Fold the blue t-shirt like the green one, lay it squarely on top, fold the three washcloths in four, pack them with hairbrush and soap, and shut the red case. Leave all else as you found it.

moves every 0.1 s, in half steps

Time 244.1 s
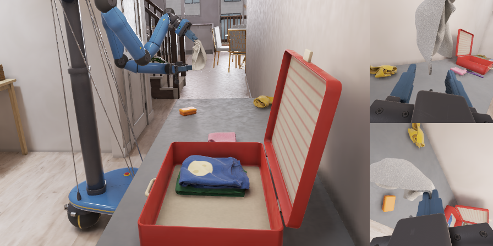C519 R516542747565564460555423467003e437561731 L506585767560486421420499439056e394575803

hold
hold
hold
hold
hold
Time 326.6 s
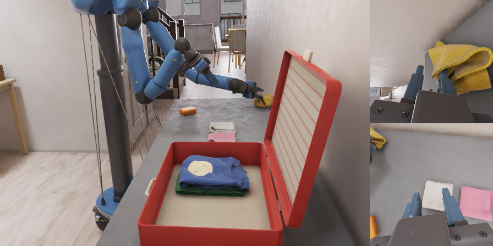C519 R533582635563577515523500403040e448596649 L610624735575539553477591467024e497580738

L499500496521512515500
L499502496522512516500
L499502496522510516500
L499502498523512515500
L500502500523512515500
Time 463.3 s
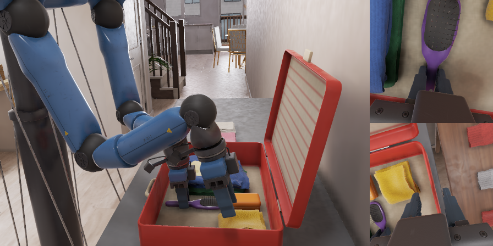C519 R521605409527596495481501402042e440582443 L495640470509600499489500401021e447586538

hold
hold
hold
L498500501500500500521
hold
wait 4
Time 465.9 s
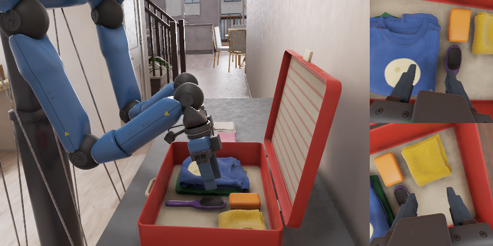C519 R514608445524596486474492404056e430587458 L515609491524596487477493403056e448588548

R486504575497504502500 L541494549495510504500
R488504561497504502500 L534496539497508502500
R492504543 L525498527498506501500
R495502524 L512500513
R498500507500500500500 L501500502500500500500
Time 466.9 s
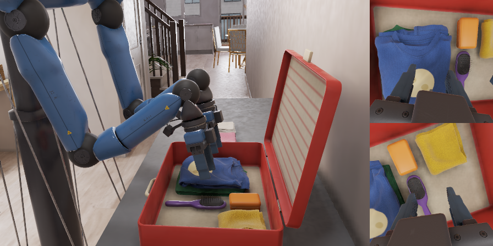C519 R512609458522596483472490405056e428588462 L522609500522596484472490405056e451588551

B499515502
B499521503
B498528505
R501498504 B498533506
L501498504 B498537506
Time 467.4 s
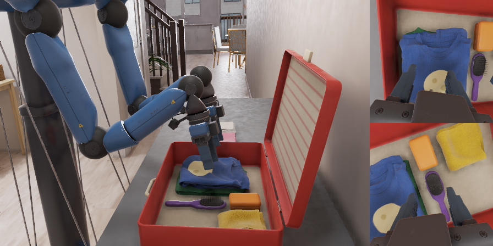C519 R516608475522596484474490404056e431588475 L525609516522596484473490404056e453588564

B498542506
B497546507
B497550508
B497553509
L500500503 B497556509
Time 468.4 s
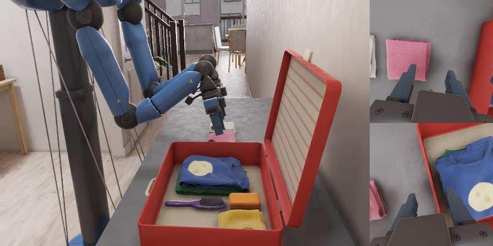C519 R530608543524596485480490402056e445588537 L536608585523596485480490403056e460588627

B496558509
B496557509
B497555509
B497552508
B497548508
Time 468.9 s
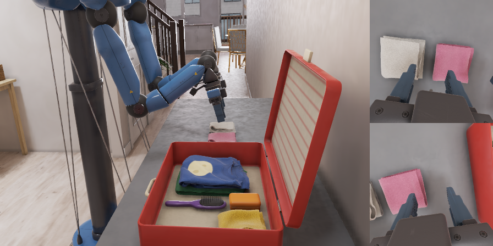C519 R535608578524596486484490402056e450588569 L539609621524596486483490402056e463588660

B497544507
B498539506
B498534506
B498529505
B499524504
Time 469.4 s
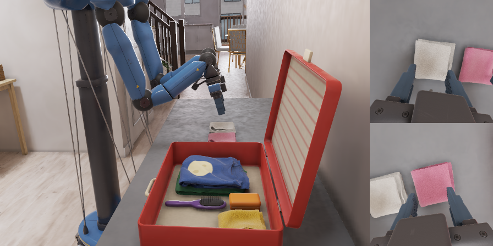C519 R537608601524596486486490402056e453588591 L541609643524596486486490402056e463588682

B499518503
B500512502
B500506501
hold
hold
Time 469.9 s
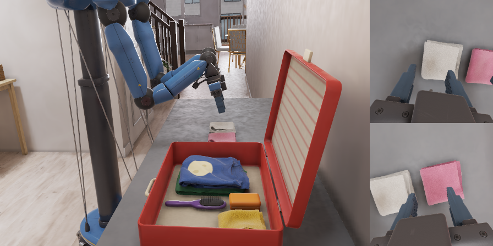C519 R538608606524596487486490401056e454588597 L541609648524596487486490401056e464588688

hold
hold
hold
R501514504498500504500 L501514502498500504500
R502530503499500508500 L502532499499500508500
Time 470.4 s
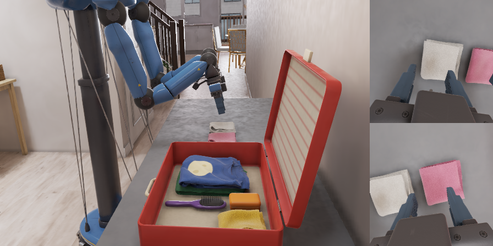C519 R538611606522596486487489402056e454588597 L541611648522597486487489402056e464588688

R503548500498502514500 L503548498498500514500
R503562500497502520500 L505560496497502520500
R501566502498500521500 L505566496497502520500
R501566502497500520500 L503564498496500518500
R500566500496500515500 L500564497495500516500
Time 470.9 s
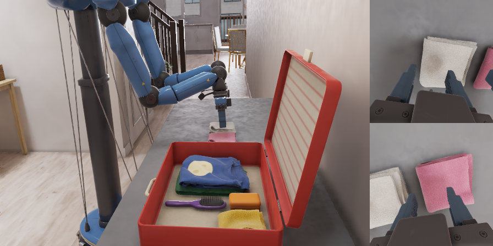C519 R539628606505598483488484402056e459586598 L542628647505598483488484402056e467587688

R499562498497500512500 L498562497497500512500
R499548498497500510500 L498550497497500510500
R499534498498500507500 L499534496498500507500
R499518498 L500518500
hold
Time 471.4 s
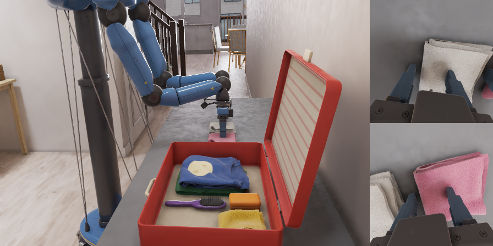C519 R538638605498598481489481402056e462585599 L542639647498598481489481402056e470586688

hold
L499498498
hold
R500500500
hold
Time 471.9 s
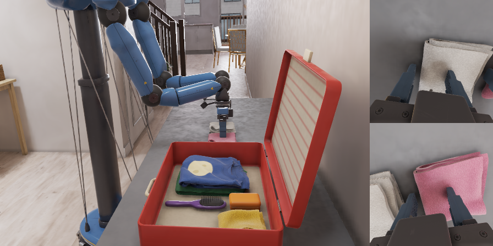C519 R538638605498598481489481402056e462585599 L542638646498598481489481402056e469586688

hold
hold
R500500500 L500500497
R500502500 L500504497
R500504500 L499506498
L499508498
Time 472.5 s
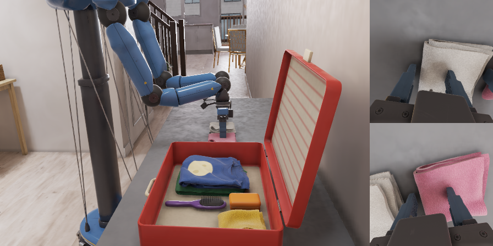C519 R538639606498598481489481402056e462585599 L542639646498598481489481402056e470586688

L499508498
R499502498 L500506500
R499504498 L500506500
L499506498
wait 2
R500502497500500500492 L500506497500500500492
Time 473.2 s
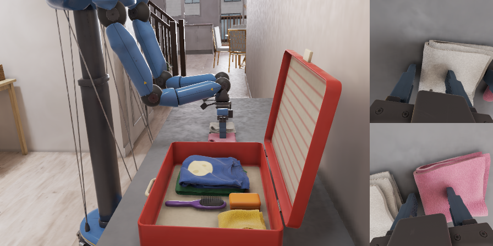C519 R538639605498598481489481402056e462585599 L542640646498598481489481402056e470586688

L499506496
R500500493 L498504491
R500500490500500500492 L499504488
R499502488 L499504488500500500492
R499502488500500500492 L499504488
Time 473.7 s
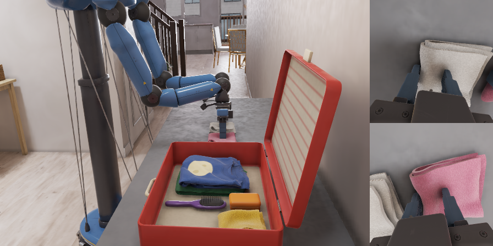C519 R538640604498598481489481402040e461585598 L542640644498598481489481402042e470586687

R499502488 L497504490500500500492
R499502488500500500492 L498504487
R499502488 L497506490501500502492
R498504491501500502492 L498506491
L499506496501500502492
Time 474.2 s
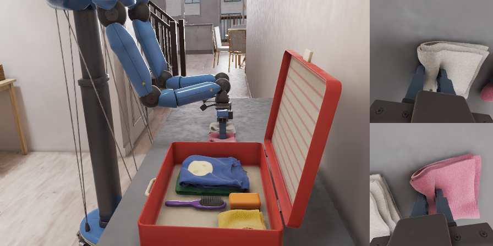C519 R538640601498598481489481402018e461586597 L542640641498598480489480403027e470586686

R500504497500500500492
L500508500503500500492
R500504500500500500494
L500508503500500500492
hold
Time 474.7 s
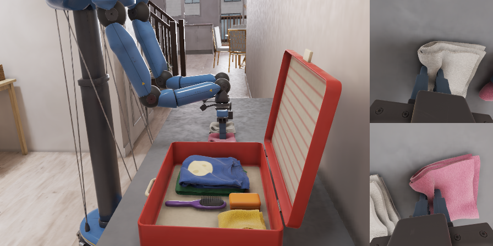C519 R538639600499598481489481402012e460586597 L541640640498598480489480403015e470586686

hold
R500492497500500500495 L501496502502500499500
R500478497500500497500 L500482500502498496493
R501464494500500493500 L499466496502498493500
R500452493498500491500 L500452493503498490500
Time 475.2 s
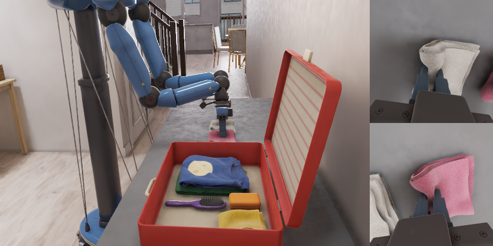C519 R538635600501598481489481402012e459586597 L542636640501598481489481402014e469586686

R496446488501500487500 L498448487503500488500
R497448482502500486500 L497448482502500486500
R498450477504500485500 L496450478503500483500
R498452474505500484500 L497452475504500482500
R499452478505500484500 L498452477505500484500
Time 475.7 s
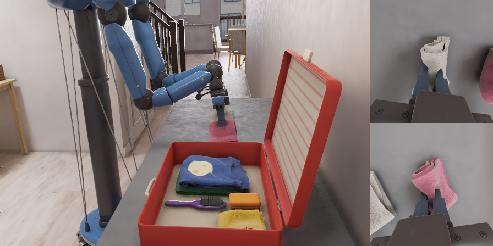C519 R537621594515598484487485402012e453588595 L541622635516597484487486402014e466587684

R500450483504500485500 L500450480505500486500
R501448487505500486500 L501446484505500486500
R500448490508498487500 L500448490506498488500
R500458493504498489500 L500458493506498491500
R502470496504500492500 L501470494504498492500
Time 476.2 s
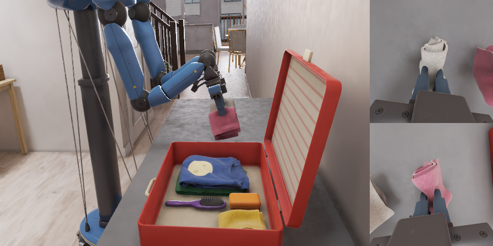C519 R537607591528595488486492401012e451589593 L541608631527596489487493401014e467586681

R502484499 L500484497
L500494500502500499500
L501500502
hold
hold
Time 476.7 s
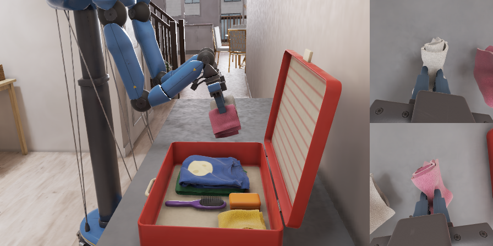C519 R537605591529595489486493401012e451589593 L541606631529595491487494401014e467586680

hold
hold
hold
hold
hold
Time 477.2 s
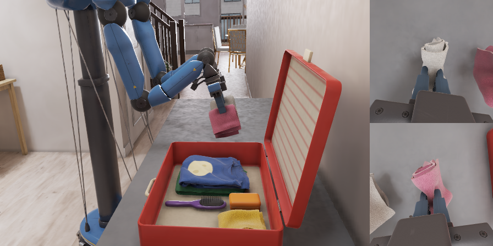C519 R537605591529595489486493401012e451589593 L541606631529595491487494401014e467586680

hold
hold
hold
hold
hold
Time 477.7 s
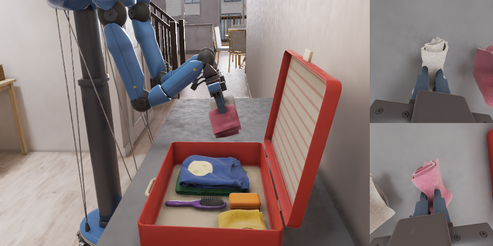C519 R537605591529595489486493401012e451589593 L541606631529595491487494401014e467586680

hold
hold
hold
hold
hold
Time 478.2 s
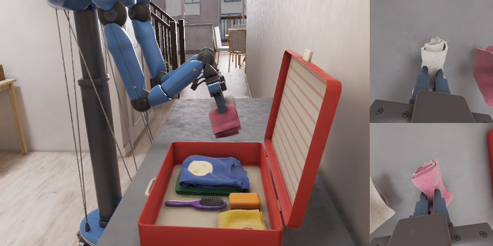C519 R537605591529595489486493401012e451589593 L541606631529595491487494401014e467586680

hold
hold
hold
hold
R500496500 L500496500
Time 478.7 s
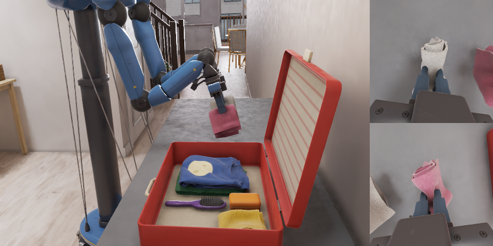C519 R537605591529595489486493401012e451589593 L541606631529595491487494401014e467586680

R500488500e500488500 L500488500e500488500
R500472500e497472500 L500472500e498472501
R500458500e500460500 L500458500e500460500
R498450501e503458500 L498450501e502458499
R498448501e504458499 L498448501e503458498
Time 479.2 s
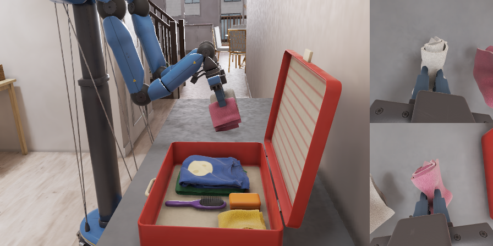C519 R537596591529595489486493401012e452581593 L541597631529595490487494401014e467578680

R500456500e502460499 L500456500e502460499
R500462500e499460498 L500462500e498462501
R500462500e497460500 L500462500e498462501
R500460500e500460500 L498460501e498460501
R500458500e500460500 L498460501e500460500
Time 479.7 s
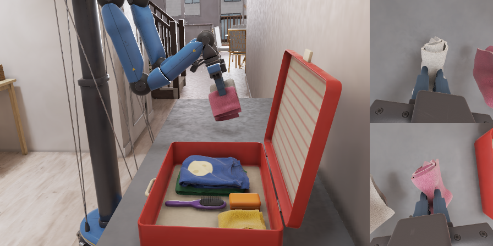C519 R537585591529595489486493401012e452570593 L541585631529595491487494401014e468567680

R498462501e497460500 L500464500e498460501
R498474501e492464499 L500474500e495464504
R500490500e494480499 Le495480504
hold
hold
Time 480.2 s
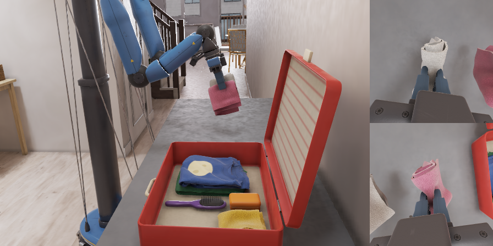C519 R537579591529595489486493401012e451562593 L541580631529595491487494401014e467559680

hold
hold
hold
hold
B500498500
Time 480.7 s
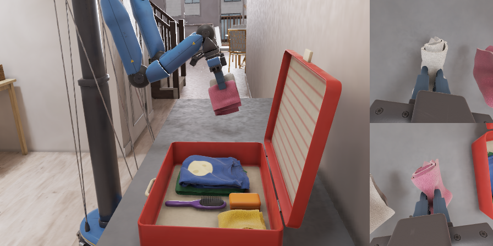C519 R537579591529595489486493401012e451562593 L541580631529595491487494401014e467560680

B500494499
L499498498 B501488498
L499498496 B501482497
B501476496
B501470495
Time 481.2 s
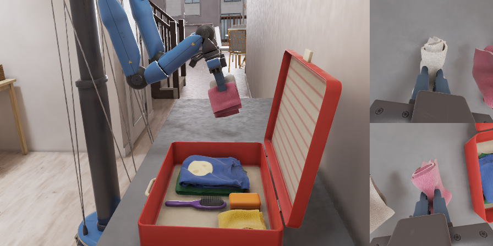C519 R536579581529595489485493401012e450562585 L540580621529595490486494401014e467560672

B502464495
B502459494
B502455493
B502452493
B503448492
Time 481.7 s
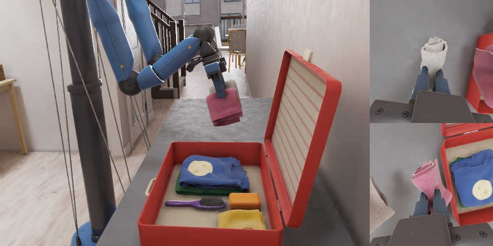C519 R533579553529595488483493402012e447562561 L538580593529595489483494402014e466559647

B503445491
B503442491
B503441491
B503440491
B502440491
